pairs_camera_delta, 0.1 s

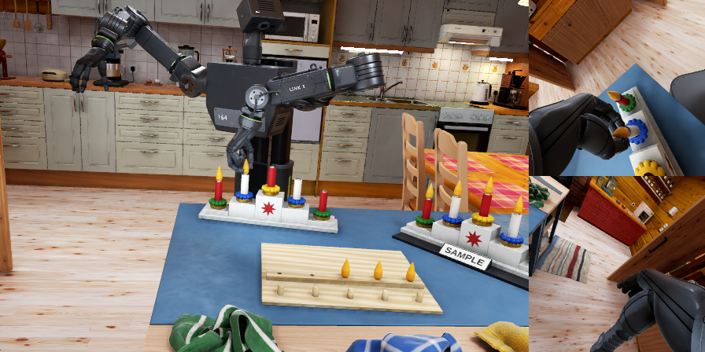R -490 -252 1335, -7 96 27, -42 21 -88, 81, tips 13 -10 103, 18 89 104, 3 90 105, -11 90 102, -24 88 86. L -53 -25 1305, 32 90 30, 94 -34 3, 13, tips 13 -27 104, 19 -52 105, 5 -52 104, -8 -35 48, -18 -35 43. Base. Camera 480, 7 -96 -26

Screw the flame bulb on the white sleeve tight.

R: position x=+0 y=+0 z=+0 | L: position x=-2 y=+0 z=+1 rotation rx=-2.5 ry=+38.8 rz=+11.4 grip=-13 thumb thumb_x=+1 thumb_y=-16 thumb_z=-5 index index_x=-1 index_y=+5 index_z=-1 middle middle_x=+1 middle_y=+5 middle_z=-1 ring ring_x=+0 ring_y=+1 ring_z=+0 little little_x=+0 little_y=+0 little_z=+0 | base forward=+0 left=+0 turn_left=+0.0
